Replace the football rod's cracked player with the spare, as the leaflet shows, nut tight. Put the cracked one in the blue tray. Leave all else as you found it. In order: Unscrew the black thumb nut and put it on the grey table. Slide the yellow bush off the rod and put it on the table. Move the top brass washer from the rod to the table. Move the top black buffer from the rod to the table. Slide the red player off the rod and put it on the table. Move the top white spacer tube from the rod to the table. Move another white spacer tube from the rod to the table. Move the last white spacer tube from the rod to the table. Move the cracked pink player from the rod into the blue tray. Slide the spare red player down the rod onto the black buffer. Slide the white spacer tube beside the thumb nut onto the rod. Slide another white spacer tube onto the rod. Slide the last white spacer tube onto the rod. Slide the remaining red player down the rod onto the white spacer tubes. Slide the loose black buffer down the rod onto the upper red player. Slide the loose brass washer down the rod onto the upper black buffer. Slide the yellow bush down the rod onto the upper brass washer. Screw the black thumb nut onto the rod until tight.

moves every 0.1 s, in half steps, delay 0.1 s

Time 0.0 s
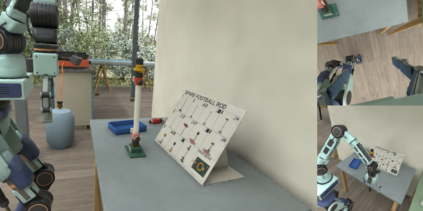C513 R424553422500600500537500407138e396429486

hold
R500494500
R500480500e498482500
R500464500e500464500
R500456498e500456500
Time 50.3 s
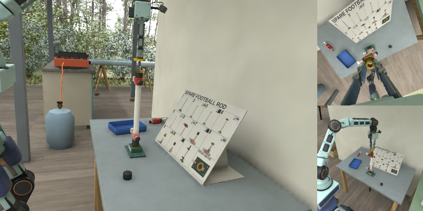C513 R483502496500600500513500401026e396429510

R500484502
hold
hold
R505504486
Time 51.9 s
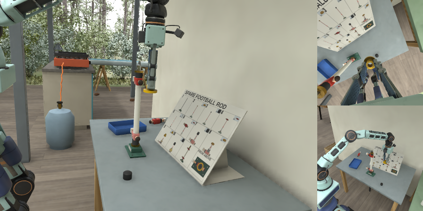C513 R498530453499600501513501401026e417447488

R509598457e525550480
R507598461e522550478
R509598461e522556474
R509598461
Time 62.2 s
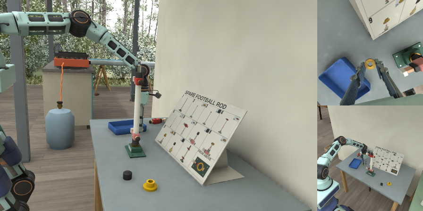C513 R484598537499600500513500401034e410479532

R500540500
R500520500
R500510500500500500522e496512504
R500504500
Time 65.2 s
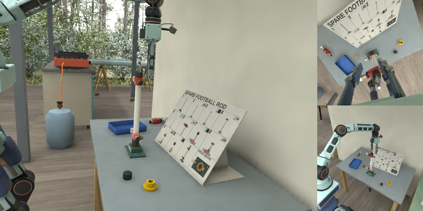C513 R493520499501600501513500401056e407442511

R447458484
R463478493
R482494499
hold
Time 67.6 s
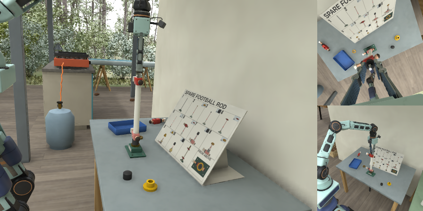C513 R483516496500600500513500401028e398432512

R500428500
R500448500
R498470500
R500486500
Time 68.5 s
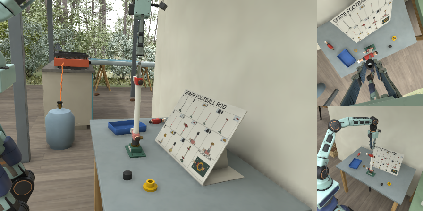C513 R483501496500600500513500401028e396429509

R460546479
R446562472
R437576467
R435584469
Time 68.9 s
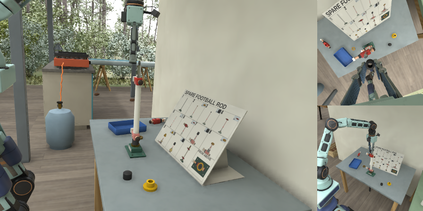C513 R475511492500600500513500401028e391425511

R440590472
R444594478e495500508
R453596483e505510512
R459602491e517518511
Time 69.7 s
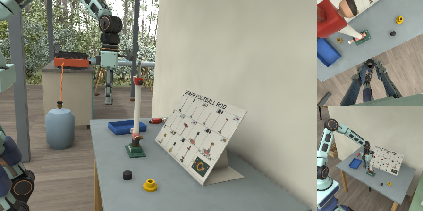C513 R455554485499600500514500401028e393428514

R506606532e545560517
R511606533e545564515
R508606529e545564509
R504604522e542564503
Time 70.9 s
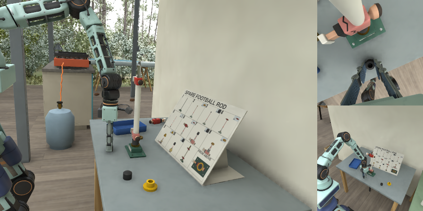C513 R455606495500600500513500401031e415461517

hold
hold
hold
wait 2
R500486500
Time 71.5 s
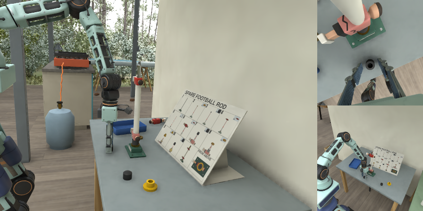C513 R455606495500600500513500401056e415461517

R500468500
R500440500500490500500
R498418500500480502500
R498408500500472502500
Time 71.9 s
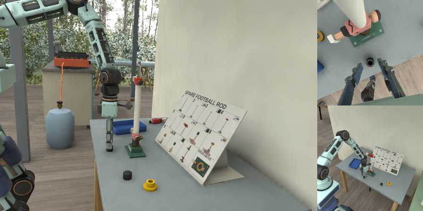C513 R455599495501600500517500401056e412455517

R496408502500466502500e456436503
R490414505498464502500
R488418507498464502500
R487426511498464502500
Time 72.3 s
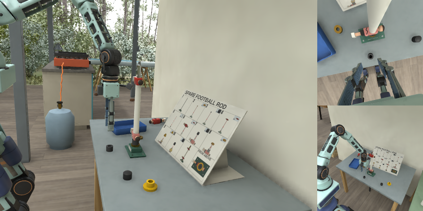C513 R454579496500600500540500408056e403440517

R485430515498464502500
R484432521498464502500
R482434525500464504500
R484440527500464502500
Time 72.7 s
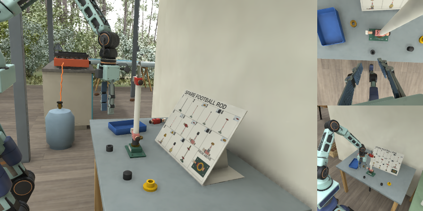C513 R450563499500600499563499423056e392429515

R488440529498462502500e456468499
R492438531498464502500e460472499
R498438530500464500500e463472491
R504438526500464500500
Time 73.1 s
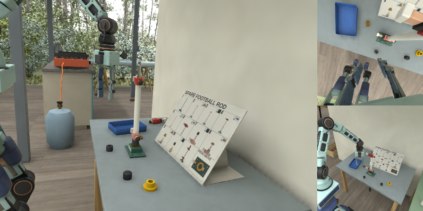C513 R448549505499600498582500443056e383421514

R508438523500464502500
R516438521500464502500
R523438514502464500500
R533440508502464500500
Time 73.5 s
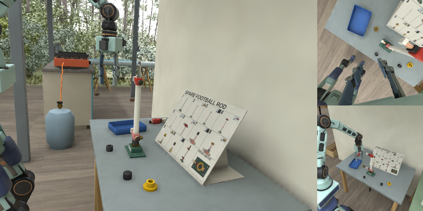C513 R449535510500600498595500468056e377416510

R542442503502464500500
R552450492500464500500
R559460484500466500500
R568472473502466500500
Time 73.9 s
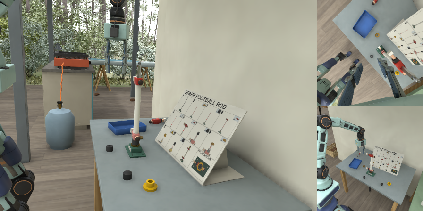C513 R458522511500600499600500496056e378415506

R574484464502464500500e555530490
R577498456502466500500e561538489
R573506456502468500500
R554508466500478500500
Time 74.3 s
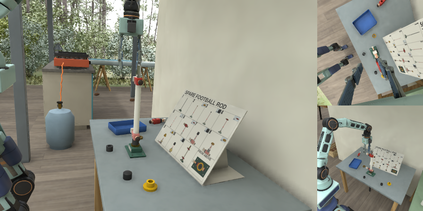C513 R474518504500600500598500522056e390422504

R532508478500488498500
R513504491
R504502498500498498500
hold
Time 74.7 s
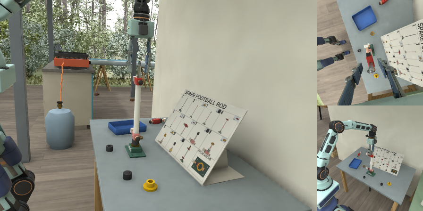C513 R482520498499600500594500533056e398427501

R500500500
hold
R500508500
R500520500
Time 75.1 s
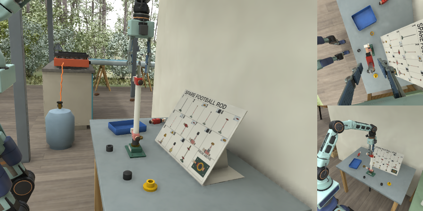C513 R482520498500600500594500534056e398427501

R500536500
R502544500
R500538502
R500528502500500500460
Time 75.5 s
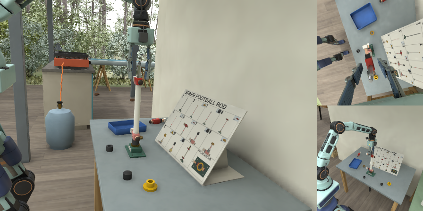C513 R483528498500600500594500534056e399429502

R500514500500500500460
R500508498500500500460
R500504500500500500467
hold
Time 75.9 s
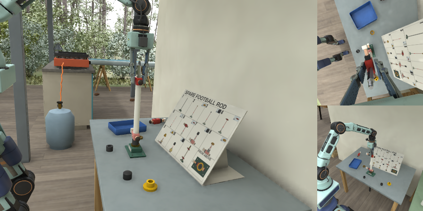C513 R482531498500600500594500534026e400430502

hold
hold
hold
R500484500
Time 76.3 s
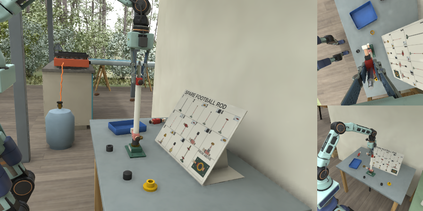C513 R482531498500600500594500534024e401430502

R500466500
R500440500
R500426500
R500434500
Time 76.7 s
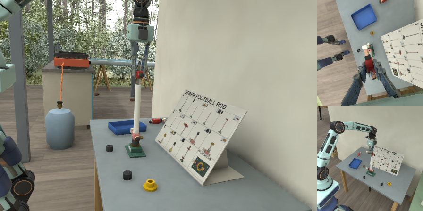C513 R482522498500600500594500534024e399428501

R500456500e490492503
R500482502
R500496502
hold
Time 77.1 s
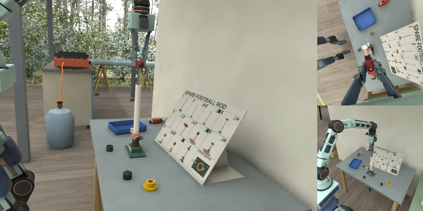C513 R482514498500600500594500534024e397425501

hold
R500484500
R500468500
R500454500
R502452498
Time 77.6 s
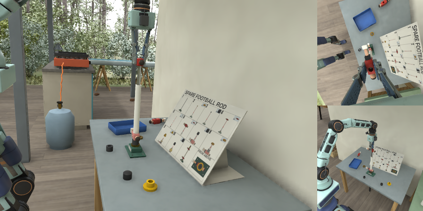C513 R482510498500600500594500534024e396425500

R515464483
R529482464500500500500
R546500440
R558512423
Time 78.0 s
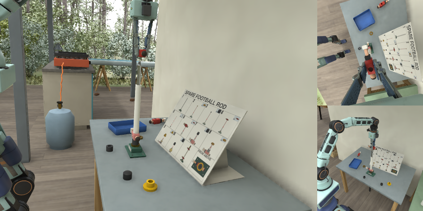C513 R486502494500600500594500534024e398426498

R560532417
R556550418
R545568426
R535582437e538552473
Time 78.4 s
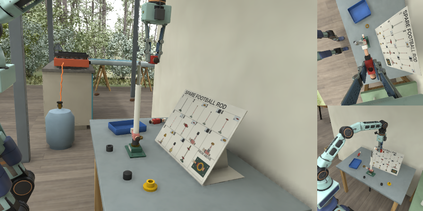C513 R498509477499600500594501534024e411438488

R526594446e533550482
R519600454
R509602463
R506606471
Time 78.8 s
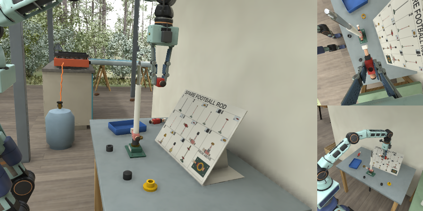C513 R504529465499600500594501534024e419450482

R500608478500500500500
R497608482
R493608486
R491610489
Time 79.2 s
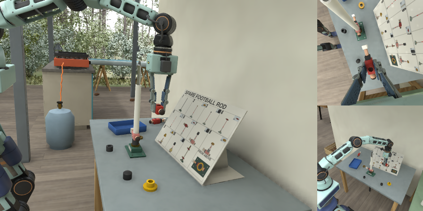C513 R505553459499600501594501534024e423459480

R489608491e516546503
R490610495
R490608499
R488608499498500500500
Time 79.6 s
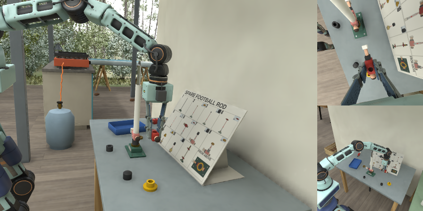C513 R503577458499600501594501534024e427469479

R492602499
R494592500
R496568500
R500540500
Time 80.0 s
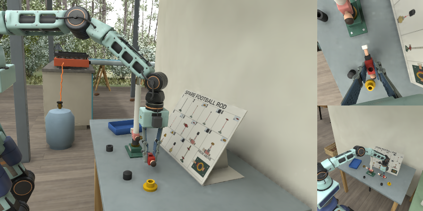C513 R500600457498600500594502534024e429484478

R500520500
R500512500500500500532
R500504500
hold
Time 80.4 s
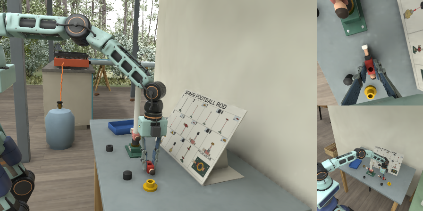C513 R500606457499600500594501534024e430489477

hold
hold
hold
hold
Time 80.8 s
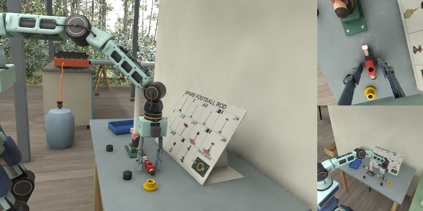C513 R500606457499600500594501534056e430489477

hold
R500488500
R500470502502500500500
R500444504504500502500e496460506
R496426506508500503500
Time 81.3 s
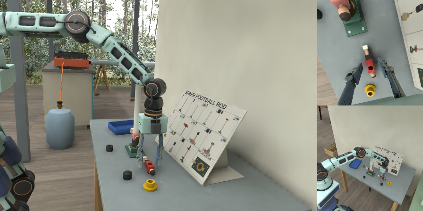C513 R500602458499600501594501534056e430486477

R491414519514500505500
R486406529519500507500
R483406537523500508500
R481410542527500510500
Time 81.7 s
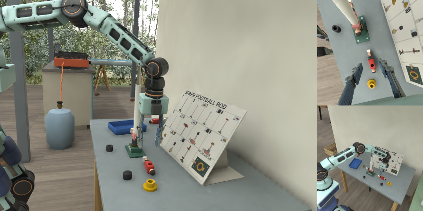C513 R498582462496599512594500534056e428472476

R479410542529500512500
R477410544529500512500
R479410546529500512500e489474483
R479410548531500510500
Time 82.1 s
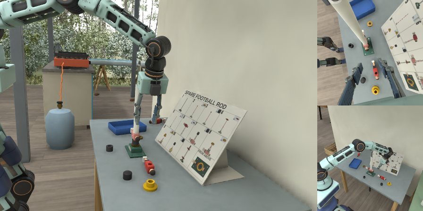C513 R494563472489594532594500534056e424462471

R477412546529500510500
R477414546527500510500
R479418546523500510500
R483428539519500509500
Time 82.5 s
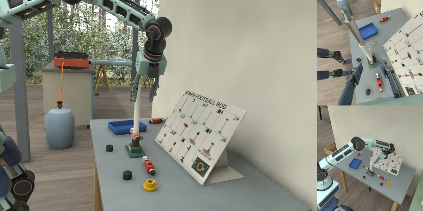C513 R489543482483585549594499534056e421455468

R486446529514500505500
R491468519508500503500
R497484508
hold
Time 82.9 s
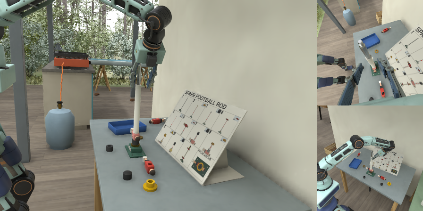C513 R486533487480580556594500534056e419450467

R500500500502500500500
hold
R500502500
R498510506
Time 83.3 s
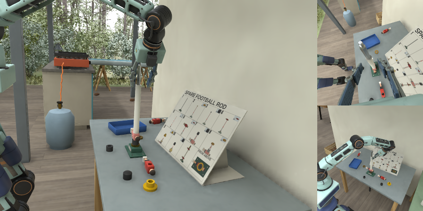C513 R486533487480580557594500534056e419450467

R495520512
R492534523
R490542529e503502520
R492536525
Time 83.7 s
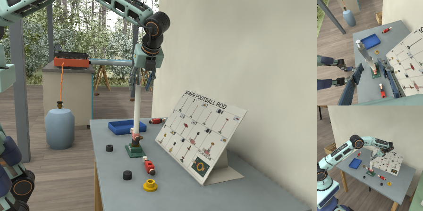C513 R485538491480580557594500533056e419450468

R493526517500500500460
R495514508500500500460
R498506506500500500460
R500502504500500500462
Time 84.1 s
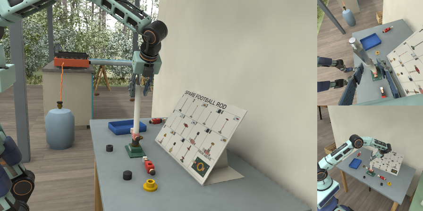C513 R484543494480580557594500534044e420451471

R500500500
hold
hold
R500500500
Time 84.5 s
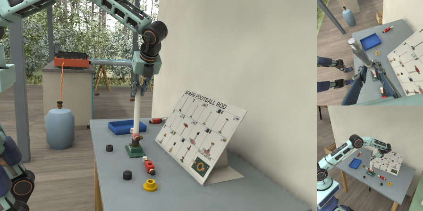C513 R484543495480580557594500534023e420451471

hold
hold
R500488500
R500472500
R500448500
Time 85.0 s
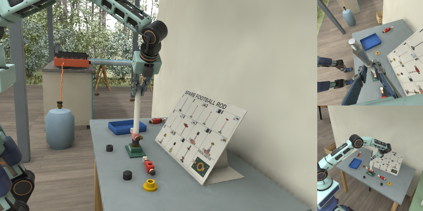C513 R484542495480579557594500534023e419450471

R500428500
R500414500
R500406500
R500408500
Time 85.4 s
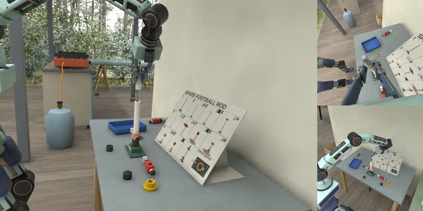C513 R484528495480580557594500533023e416444471

R500420500
R500444500e492490507
R500466500
R500484500
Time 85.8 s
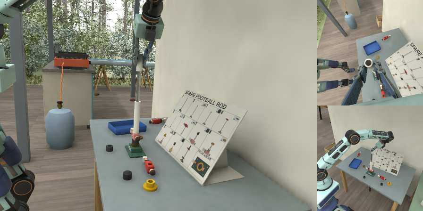C513 R484511494480580557594500533023e413439471

hold
hold
hold
R502486500
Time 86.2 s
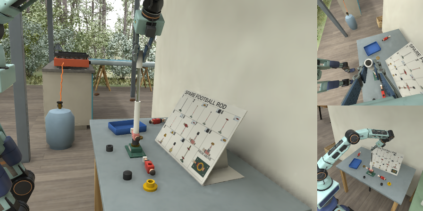C513 R484508494480580557594500534023e412439471

R500470500
R500456500
R498454498
R491478485
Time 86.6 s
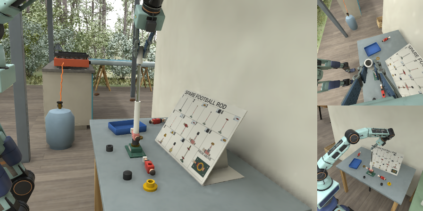C513 R484503494480580557594500533023e412438471

R483510465
R474538446
R465556432
R461570433
